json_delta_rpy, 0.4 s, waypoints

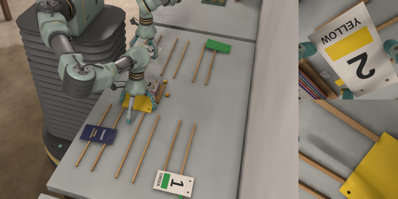R 396 -270 23, 1 -16 -99, -3 99 -16, 142, tips 0 -80 147, 71 41 145, -70 40 146. L 340 37 91, 0 1 -100, -1 100 1, 99, tips 0 61 146, 48 -28 146, -48 -28 147. Base. Camera 717 -1149 968, -21 69 -69, 95 30 2

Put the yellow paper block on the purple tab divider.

{"right": {"position": {"x": -0.1, "y": 0.0, "z": 0.1}, "grip": 0.90, "thumb": {"thumb_x": 0.0, "thumb_y": -0.1, "thumb_z": -0.1}, "index": {"index_x": -14.9, "index_y": -7.3, "index_z": 3.5}, "middle": {"middle_x": 13.7, "middle_y": -6.4, "middle_z": 2.7}}, "left": {"position": {"x": -0.1, "y": 0.0, "z": 0.1}, "grip": 0.68, "thumb": {"thumb_x": 0.0, "thumb_y": -2.3, "thumb_z": 0.1}, "index": {"index_x": 0.1, "index_y": 1.5, "index_z": 0.1}, "middle": {"middle_x": 0.0, "middle_y": 1.3, "middle_z": 0.1}}, "base": {"forward": 0.0, "left": 0.1, "turn_left": 0.0}}
